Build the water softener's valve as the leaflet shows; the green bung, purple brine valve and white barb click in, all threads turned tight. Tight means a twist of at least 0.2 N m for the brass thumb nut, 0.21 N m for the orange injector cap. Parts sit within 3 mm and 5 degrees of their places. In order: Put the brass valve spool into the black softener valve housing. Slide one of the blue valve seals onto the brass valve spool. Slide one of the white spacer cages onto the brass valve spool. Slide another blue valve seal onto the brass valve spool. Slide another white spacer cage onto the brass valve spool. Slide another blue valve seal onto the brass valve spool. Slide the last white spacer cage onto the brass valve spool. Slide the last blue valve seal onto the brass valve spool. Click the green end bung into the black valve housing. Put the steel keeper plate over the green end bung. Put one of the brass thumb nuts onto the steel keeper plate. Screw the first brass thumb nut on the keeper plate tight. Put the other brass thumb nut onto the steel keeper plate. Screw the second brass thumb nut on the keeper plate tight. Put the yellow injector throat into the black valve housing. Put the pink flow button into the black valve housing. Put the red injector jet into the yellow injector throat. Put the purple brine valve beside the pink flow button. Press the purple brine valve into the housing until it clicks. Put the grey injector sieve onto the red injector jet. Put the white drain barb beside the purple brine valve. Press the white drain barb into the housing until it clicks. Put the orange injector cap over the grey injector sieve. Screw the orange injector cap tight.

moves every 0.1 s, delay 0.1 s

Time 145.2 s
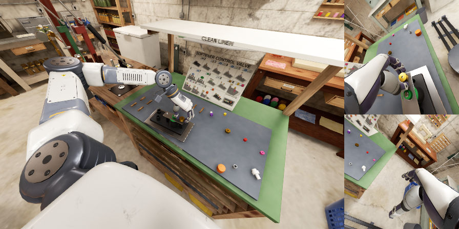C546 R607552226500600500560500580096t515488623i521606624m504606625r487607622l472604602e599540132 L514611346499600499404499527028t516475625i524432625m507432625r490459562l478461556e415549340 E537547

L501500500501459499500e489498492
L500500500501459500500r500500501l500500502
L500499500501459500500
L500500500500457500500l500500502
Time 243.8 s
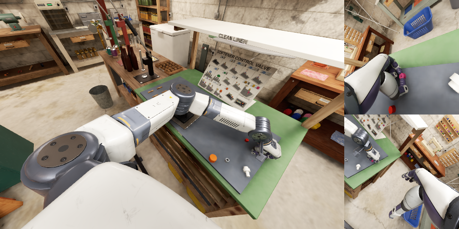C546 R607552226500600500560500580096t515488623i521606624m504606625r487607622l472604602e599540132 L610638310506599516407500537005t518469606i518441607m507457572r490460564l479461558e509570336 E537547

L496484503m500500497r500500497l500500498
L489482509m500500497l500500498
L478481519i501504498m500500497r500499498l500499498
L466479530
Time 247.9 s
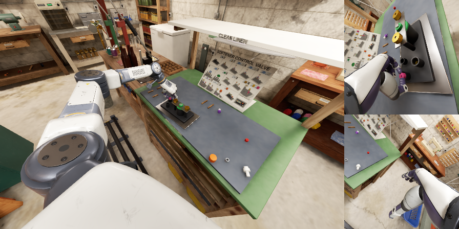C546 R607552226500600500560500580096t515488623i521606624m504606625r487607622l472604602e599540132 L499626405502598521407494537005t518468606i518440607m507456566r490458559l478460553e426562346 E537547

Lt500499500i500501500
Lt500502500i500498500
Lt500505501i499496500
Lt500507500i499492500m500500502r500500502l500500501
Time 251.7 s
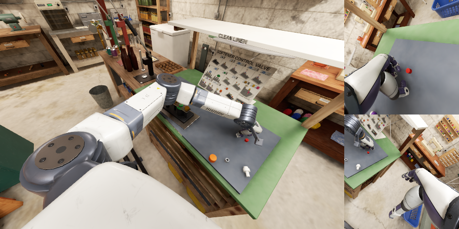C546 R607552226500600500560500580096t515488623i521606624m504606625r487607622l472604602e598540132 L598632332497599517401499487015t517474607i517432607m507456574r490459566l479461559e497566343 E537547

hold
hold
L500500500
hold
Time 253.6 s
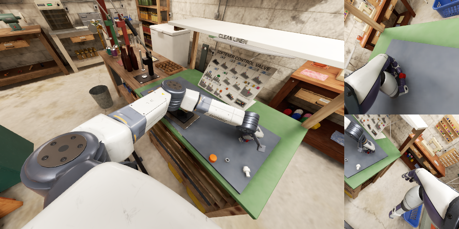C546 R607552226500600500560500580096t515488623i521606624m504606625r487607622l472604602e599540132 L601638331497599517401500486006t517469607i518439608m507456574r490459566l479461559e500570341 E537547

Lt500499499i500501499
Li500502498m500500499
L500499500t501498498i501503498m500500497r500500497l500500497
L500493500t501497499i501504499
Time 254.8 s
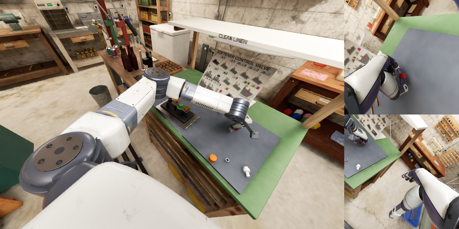C546 R607552226500600500560500580096t515488623i521606624m504606625r487607622l472604602e599540132 L583623341495599516406501465003t518467607i518442608m507456567r490459559l478459554e486561349 E537547

L442474532500481501500
L442475532500481501500e449484507
L442477533499481501500e450484504
L442477533499481501500
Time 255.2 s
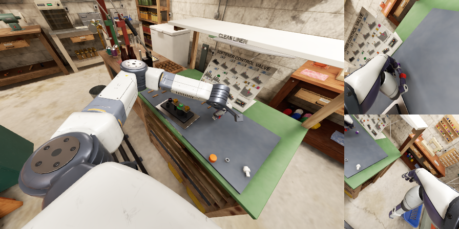C546 R607552226500600500560500580096t515488623i521606624m504606625r487607622l472604602e599540132 L560612354491599514418501443003t518467607i518442608m507456566r490459559l478459554e466556353 E537547

L441478533500481501500
L441480533500480501500
L440483534500480501500e452493492
Re500500500 L440489534500480500500e454494489
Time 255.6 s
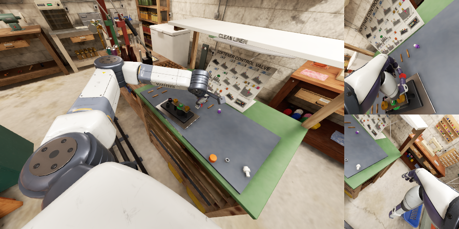C546 R607552226500600500560500580096t515488623i521606624m504606625r487607622l472604602e599540132 L536604366487599511436500423003t518467607i518442608m507456566r490459559l478459554e446552352 E537547

L440495534500480500500e456497487
L439503534499480501500e457502485
L440508534499481501500e463504485
L445519530500482501500e468508486
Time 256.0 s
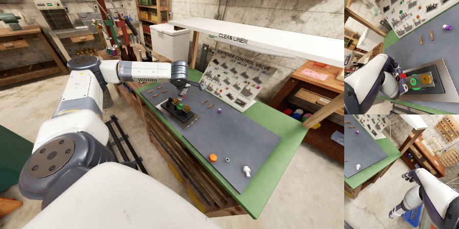C546 R607551226500600500560500580096t515488623i521606624m504606625r487607622l472604602e599540132 L512602380485599506459499409003t518467607i518442608m507456566r490459559l478459554e428550347 E537547

L452527527501484500500e475508487
L464534520500488500500
L477534513500493500500
L489530506500496501500
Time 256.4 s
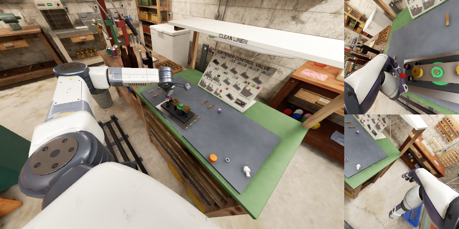C546 R607552226500600500560500580096t515488623i521606624m504606625r487607622l472604602e599540132 L495614389484599503478499403003t518467607i518442608m507456566r490459559l478459554e417554342 E537547

L496523502
L500513500501500500500
hold
Lt499499499
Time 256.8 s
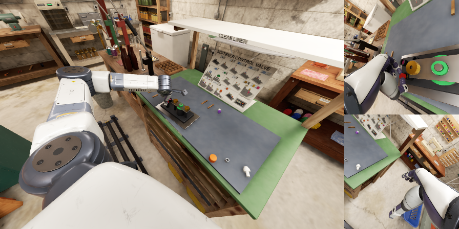C546 R607552226500600500560500580096t515488623i521606624m504606625r487607622l472604602e598540132 L493622390483599503480499402003t518467607i518442608m507456566r490459559l478459554e417556342 E537547

hold
hold
hold
L501502501501500500500
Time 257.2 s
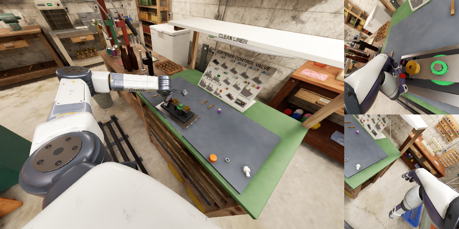C546 R607552226500600500560500580096t515488623i521606624m504606625r487607622l472604602e599540132 L493622390484599503480500402003t517467606i518442608m507456566r490459559l478459554e417556342 E537547

L501504501502500500500
L501506500502500500500
L500506500
L500505500
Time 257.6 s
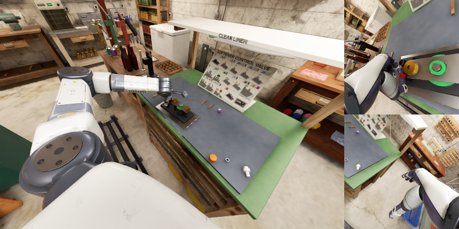C546 R607552226500600500560500580096t515488623i521606624m504606625r487607622l472604602e599540132 L493623390484599505480502402003t517467606i518442608m507456566r490459559l478459554e417557342 E537547

hold
hold
Li501502499
Lt500500501i500501500
Lt500502500i500498500
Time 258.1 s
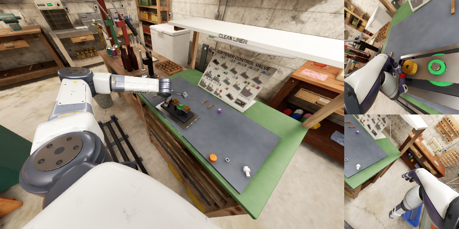C546 R607552226500600500560500580096t515488623i521606624m504606625r487607622l472604602e599540132 L493624391484599505480502402004t517467606i518442608m507456566r490459559l478459554e417557342 E537547

Lt500505500i499496500
Lt500507500i499491500m500500502r500500502l500500501
Lt500507500i499491500m500501505l500500502
Lt500502500i499492500m500500506l500500503
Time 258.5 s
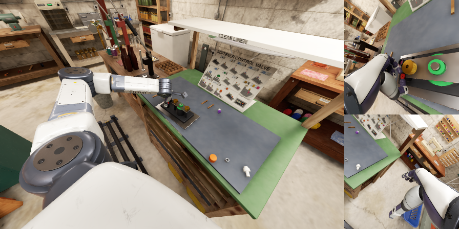C546 R607552226500600500560500580096t515488623i521606624m504606625r487607622l472604602e599540132 L493624390484599505480502402010t517472607i518438607m507456567r490459560l478459554e417557342 E537547

Lt500499500i500499500r500500502l500500502
Lt500497500m499500503r500500502l500500502
Lr500500502
Li500501500r500500502
Lr500500502
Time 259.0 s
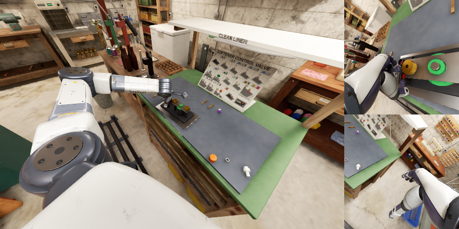C546 R607552226500600500560500580096t515488623i521606624m504606625r487607622l472604602e599540132 L493624390484599505480502402013t517473607i517433608m506457574r490459564l478459558e417557342 E537547

Ll501501501
L500498500r500501501
L500490500r500501501
L501480500
L504473499501504504500l500501501
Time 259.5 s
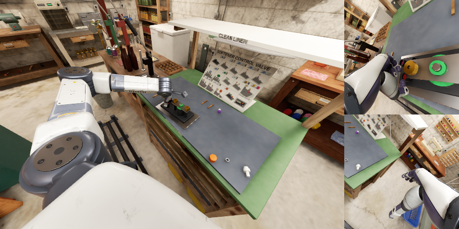C546 R607552226500600500560500580096t515488623i521606624m504606625r487607622l472604602e599540132 L493622391484599505480502402012t517472607i517433608m506457574r490460566l478460559e417557342 E537547

L510472498502510509500
L517476497504516515500e518490511
L521481497506519519500e525490512
L522486496508521520500e526492512
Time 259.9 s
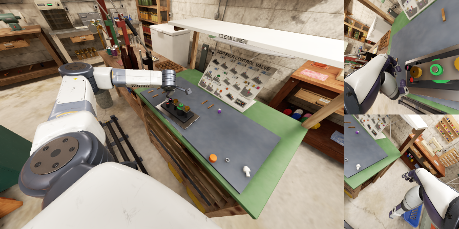C546 R607552226500600500560500580096t515488623i521606624m504606625r487607622l472604602e599540132 L497612390471595513465502406013t517472607i517433608m506457574r490460566l478461560e420554343 E537547

L520490496508520519500e523495510
L515493496507516515500e518497507
L510496497505511510500e510497504
L505498498503506505500
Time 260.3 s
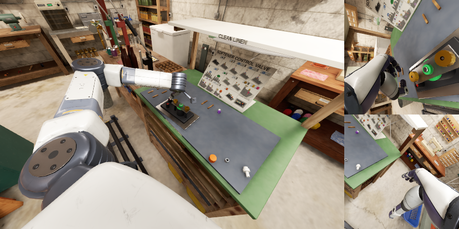C546 R607552226500600500560500580096t515488623i521606624m504606625r487607622l472604602e598540132 L504608389455584531443500418013t517472607i517433608m506457574r490460566l478461560e429552347 E537547

hold
hold
hold
Lt500501501i499499502
Lt501507509i498492511
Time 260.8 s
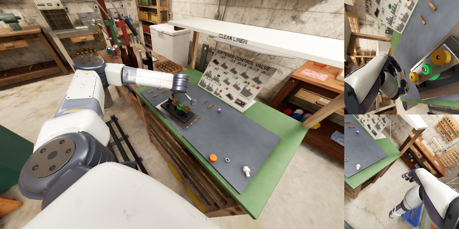C546 R607552226500600500560500580096t515488623i521606624m504606625r487607622l472604602e599540132 L505607389454582534440500420013t517472607i517433608m506457574r490460566l478461560e430551348 E537547

Lt501521517i497477517
Lt501530516i498469513
Lt498531507i500475505
Lt498519500i501486499
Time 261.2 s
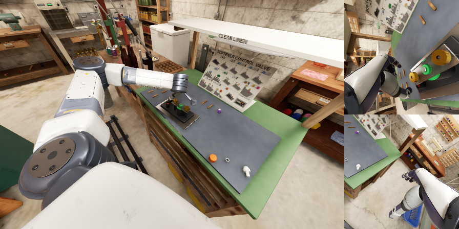C546 R607552226500600500560500580096t515488623i521606624m504606625r487607622l472604602e599540132 L505607389454582534440500420052t518497625i514404625m506457574r490460566l478461560e430551348 E537547

Lt497510498i501494499
hold
hold
hold
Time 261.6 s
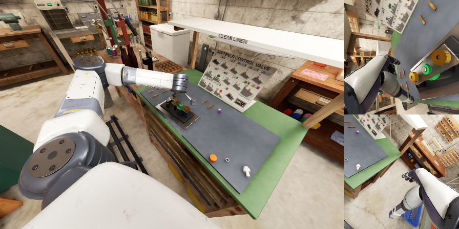C546 R607552226500600500560500580096t515488623i521606624m504606625r487607622l472604602e599540132 L505607389454582534440500420071t515512623i515395624m506457574r490460566l478461560e430551348 E537547

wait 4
L501495500t500487502i500513502
L504489500500502500500t500484502i500517502
L513487498501507500500t500486501i500515501
L524489496501512501500t500491500i500510500
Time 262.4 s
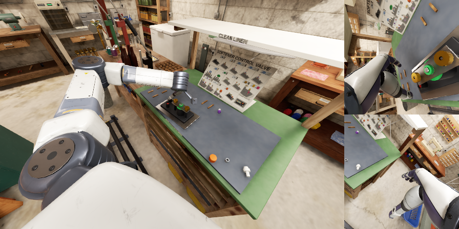C546 R607552226500600500560500580096t515488623i521606624m504606625r487607622l472604602e599540132 L505605389454582534440500420056t515502625i515406626m506457574r490460566l478461560e430551348 E537547

L538493494502519502500t500491499i500510499
L549496493503525502500t500490500i500510500
L554504492503529502500t500489500i500512500e522497506
L556511492503530502500t500489500i500511500
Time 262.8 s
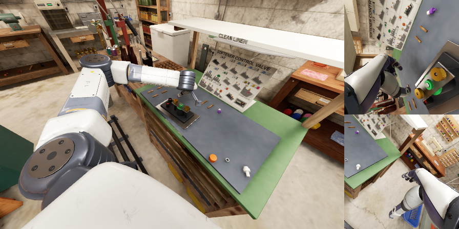C546 R607552226500600500560500580096t515488623i521606624m504606625r487607622l472604602e598540132 L521602387464580548420500440034t515488625i515421625m506457574r490460566l478461560e435550350 E537547

L557518492504531502500t500491500i500505500
L556524492504530501500t500502500i500502500
L556528493504531500500t500498499i500507499m500500499r500500499l501499498
L556529493504531500500t500496500i499503500m500500501r500500501l501500500e529511503
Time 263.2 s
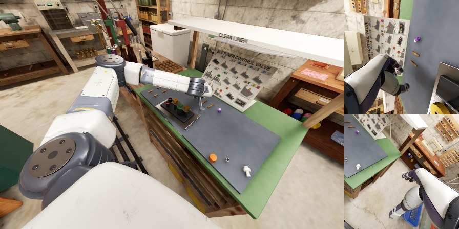C546 R607551226500600500560500580096t515488623i521606624m504606625r487607622l472604602e599540132 L545608385485576563403499477024t515481625i515428626m506457574r490460566l478461560e446551352 E537547

L555530493504530499500t500495499i500503499m500499500r501500500l501500500e530511502
L553530493504529499500t500497500i500499500m500499501r500500501l500500501e532511501
L546529494503526499500i500499500e533509500
L539524496502522499500m500500501
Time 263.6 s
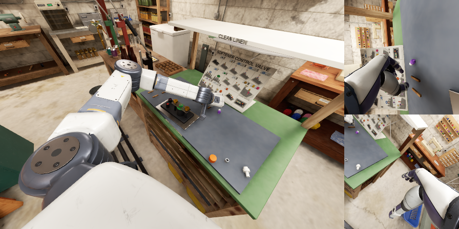C546 R607552226500600500560500580096t515488623i521606624m504606625r487607622l472604602e598540132 L567620382511573568401499517018t515476624i515431625m506456574r490460566l479461560e459556353 E537547

L530517498502517499500t500499500
L519511499501511499500
L509506499501506499500
hold
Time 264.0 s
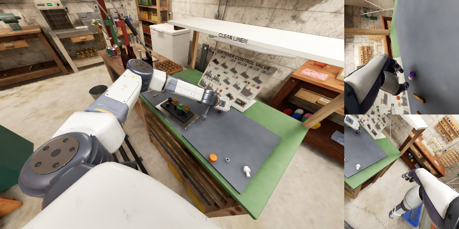C546 R607552226500600500560500580096t515488623i521606624m504606625r487607622l472604602e599540132 L578625381525571566407499536017t515476624i515430625m506456574r490460566l479461560e469556352 E537547

hold
hold
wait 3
L500501499
hold
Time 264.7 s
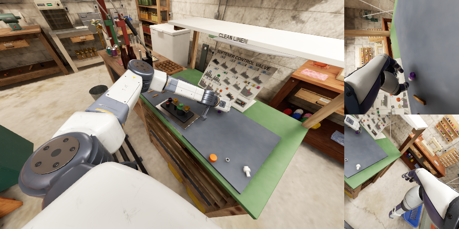C546 R607552226500600500560500580096t515488623i521606624m504606625r487607622l472604602e599540132 L579626381527571566407500538017t515476624i515430625m506457574r490460566l479461560e470556353 E537547

hold
hold
L500505500
L500509500
L499513500
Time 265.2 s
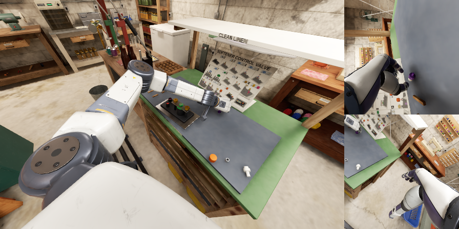C546 R607552226500600500560500580096t515488623i521606624m504606625r487607622l472604602e599540132 L579627381527571566407500538017t515476624i515430625m506457574r490460566l479461560e470557353 E537547

L500513500
L499513500
L500511500
L500507500
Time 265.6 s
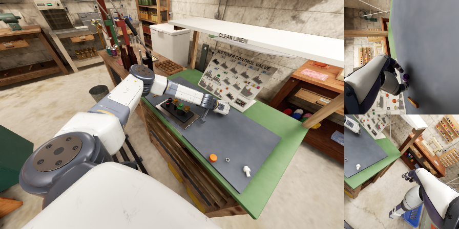C546 R607551226500600500560500580096t515488623i521606624m504606625r487607622l472604602e599540132 L579631381527571566407500538017t515476624i515430625m506457574r490460566l479461560e470561352 E537547

hold
hold
hold
L500492500
L500484500
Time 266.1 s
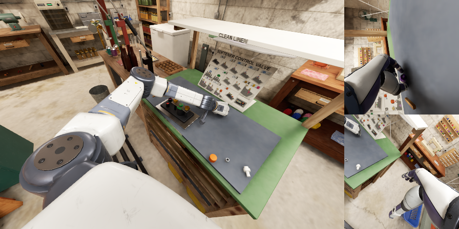C546 R607552226500600500560500580096t515488623i521606624m504606625r487607622l472604602e599540132 L578634381527571566407500538017t515476624i515430625m506457574r490460566l479461560e470563352 E537547

L501480501
L501484502
L501489502
hold
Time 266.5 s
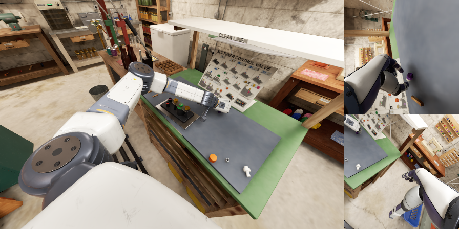C546 R607552226500600500560500580096t515488623i521606624m504606625r487607622l472604602e599540132 L579627381527571566407500538017t515476624i515430625m506457574r490460566l479461560e470558352 E537547

hold
hold
L499506500
L499511499
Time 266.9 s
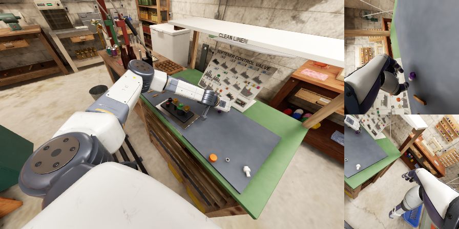C546 R607551226500600500560500580096t515488623i521606624m504606625r487607622l472604602e599540132 L579626381527570566407500538017t515476624i515430625m506457574r490460566l479461560e470557352 E537547

L498515499
L499513500
L499512500
L500510500
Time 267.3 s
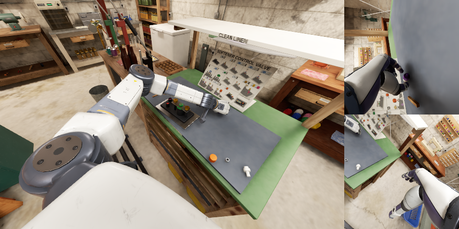C546 R607552226500600500560500580096t515488623i521606624m504606625r487607622l472604602e599540132 L578631381527571566407500538017t515476624i515430625m506457574r490460566l479461560e470561352 E537547

hold
L501502500
hold
hold
hold
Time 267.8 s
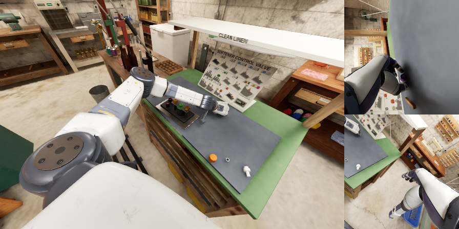C546 R607552226500600500560500580096t515488623i521606624m504606625r487607622l472604602e599540132 L578634381527571566407500538017t515476624i515430625m506457574r490460566l479461560e470563352 E537547

Lt500496500i500504500
hold
Lt500496500i500505500
Lt500496500i500505500
Li500505500
Lt500497500i500505500
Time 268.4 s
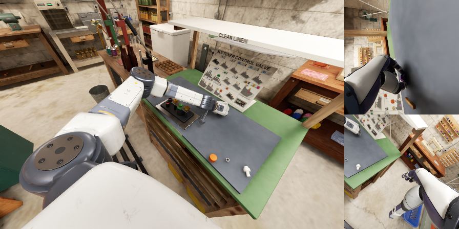C546 R607552226500600500560500580096t515488623i521606624m504606625r487607622l472604602e599540132 L578634381527571566407500538010t515471624i515435625m506457574r490460566l479461560e470563352 E537547

Lt500499500i500501500
Lt501495499i501506498m500500499r500500499l500500499
Lt501488497i502512496m500500497r500500497l500500497
Lt501483494i502516494l501500497
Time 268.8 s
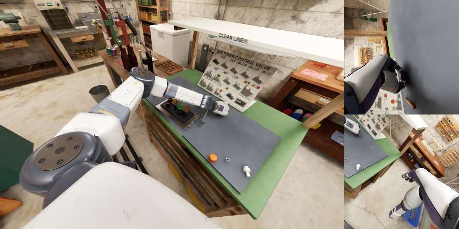C546 R607552226500600500560500580096t515488623i521606624m504606625r487607622l472604602e599540132 L578634381527571566407500538007t515470624i516439625m506456574r490460566l478461559e470563352 E537547

L500497500m500500497r500500497
L500490500t502483495i503516495m500500497r500500497l501499498
L497484501498498501500m500500497l501499498
L491482502494496502500m500500497r500500497l500500498
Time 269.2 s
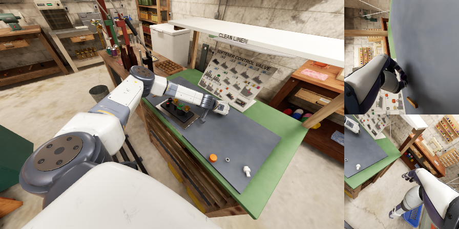C546 R607552226500600500560500580096t515488623i521606624m504606625r487607622l472604602e599540132 L578631381527571566407500538006t515468624i516439625m506456570r490460562l479460556e470562352 E537547

L483482505489492504500i502517494m500500497r500500497l500500498
L474482508483488505500
L467482510479485506500t502484495m500500497r500499497l500499498e490459499
L463483512476483505500e478478500
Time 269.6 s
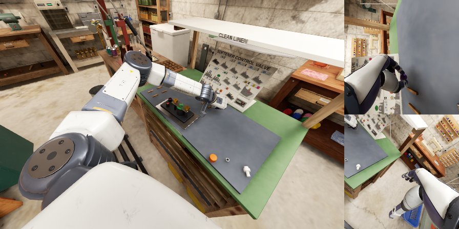C546 R607552226500600500560500580096t515488623i521606624m504606625r487607622l472604602e599540132 L570625383515582555404500526006t515468624i516439626m506456567r490460559l479460553e468549353 E537547

L461483512474483504500m500500497l500499498e469496501
L459485512473483503500
L459485512472482502500m500499498r500499499l500499499
L458486512472482500500
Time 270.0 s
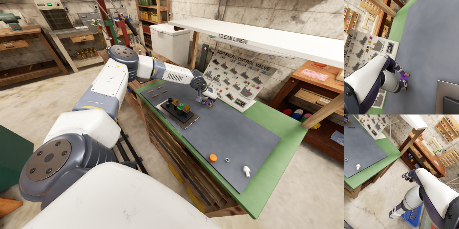C546 R607552226500600500560500580096t515488623i521606624m504606625r487607622l472604602e599540132 L554619387501597526400500503006t515468624i516439626m506456564r490459557l478459551e458545353 E537547

L458487513472482498500
L456489513473482496500r499498499
L456490513473482495500e470509495
L455491513473481493500e470507494
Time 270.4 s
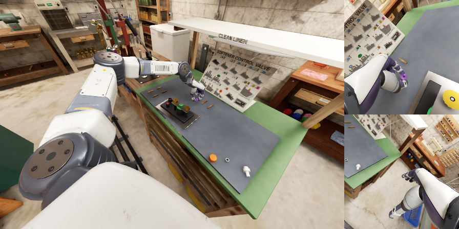C546 R607552226500600500560500580096t515488623i521606624m504606625r487607622l472604602e598540132 L537614390503599489402501478006t515468624i516439626m506455563r490457556l478458551e445549352 E537547

L456493513474482491500
L455495513475482490500
L455497512476482489500
L457499511478483488500
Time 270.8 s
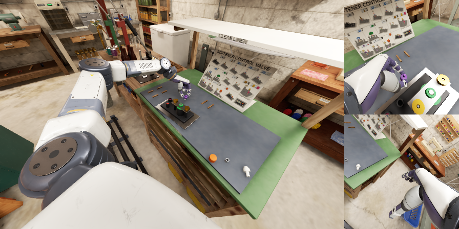C546 R607552226500600500560500580096t515488623i521606624m504606625r487607622l472604602e598540132 L520611394521588458411500455006t515468624i516439626m506455563r489457556l478458551e433553349 E537547

L463504509482486488500
L474510506487490491500
L484515504492493495500e491518494
L494519502496497498500e498519496
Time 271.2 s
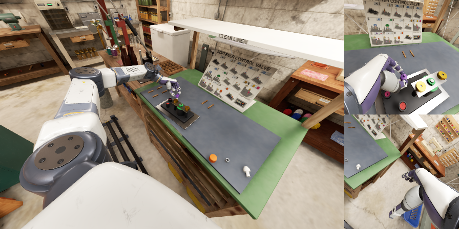C546 R607552226500600500560500580096t515488623i521606624m504606625r487607622l472604602e599540132 L508613397542573445420500439006t515468624i516439626m506455563r489457556l478458551e423559345 E537547

L498518500e502515500
L500510500e502507500
L500503500
hold
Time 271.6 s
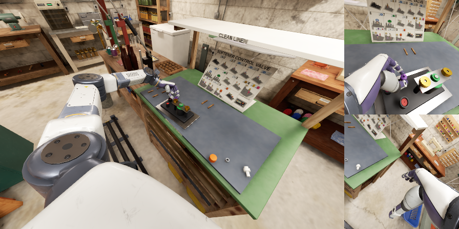C546 R607552226500600500560500580096t515488623i521606624m504606625r487607622l472604602e599540132 L507618397543571445421500438006t515468624i516439626m506455563r489457556l478458551e423564344 E537547

hold
hold
hold
L501500500
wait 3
L500502500500500499500
L500505500
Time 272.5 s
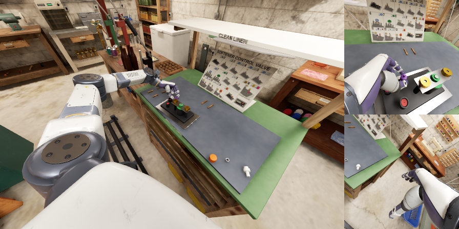C546 R607552226500600500560500580096t515488623i521606624m504606625r487607622l472604602e599540132 L507618397543571445421500438006t515468624i516439626m506455563r489457556l478458551e423564344 E537547

L500509500
L500510500t503484495e501510498
L500510500
L499510500500500500500
